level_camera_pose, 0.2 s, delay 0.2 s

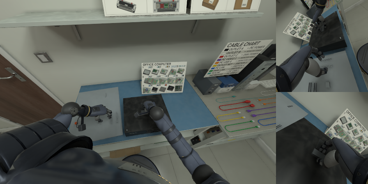R 61 620 342, -3 100 9, -15 -9 98, 26, tips 15 26 124, 23 67 126, 6 67 126, -10 43 56, -22 41 51. L -219 580 262, 0 100 0, -85 0 -53, 35, tips 15 -22 125, 24 -73 125, 6 -71 125, -10 -40 66, -22 -39 60. Base. Camera 727, 0 76 65, 100 0 0
R515655335497600509485491598026t500500500i500500500m500500500r500500500l500500500 L445645315500600500415500447035t500500500i500500500m500500500r500500500l500500500 B500500500

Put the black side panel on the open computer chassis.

R517650335497600509486491599037t500495500i501506500m500506500r500498508l501498505 L422652325500600501420500440029t500498500i500503500m499501500r499500500
